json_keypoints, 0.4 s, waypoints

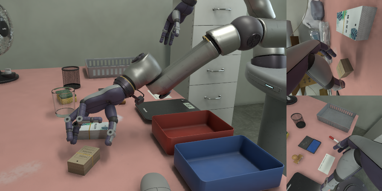R 530 -48 256, 25 40 -88, 27 -91 -33, 106, tips 16 -12 136, 28 115 137, 6 116 138, -18 116 134. L 807 444 54, 15 75 -65, -98 21 1, 79, tips 17 -5 137, 27 -100 138, 5 -103 138, -11 -31 89. Camera 714 1030 373, -7 -94 -33, -100 7 1
{"right": {"points": [499.4, -95.7, 361.5, 512.8, 8.6, 276.2, 546.6, -105.1, 234.9], "thumb": [16.4, -12.1, 135.7], "index": [28.4, 114.7, 137.3], "middle": [5.5, 115.8, 137.9], "ring": [-17.6, 115.8, 133.9]}, "left": {"points": [788.4, 354.0, 131.9, 758.3, 454.1, 54.8, 855.5, 433.5, 54.1], "thumb": [16.5, -5.3, 136.9], "index": [26.9, -99.6, 138.0], "middle": [5.5, -102.7, 137.8], "ring": [-10.9, -31.0, 88.6]}}

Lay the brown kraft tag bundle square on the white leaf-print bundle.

{"left": {"points": [789.4, 365.5, 106.7, 767.6, 463.9, 29.6, 848.4, 446.6, 29.0], "thumb": [16.5, -12.2, 136.8], "index": [26.4, -91.1, 138.1], "middle": [5.5, -93.2, 137.8], "ring": [-11.0, -30.9, 88.4]}}
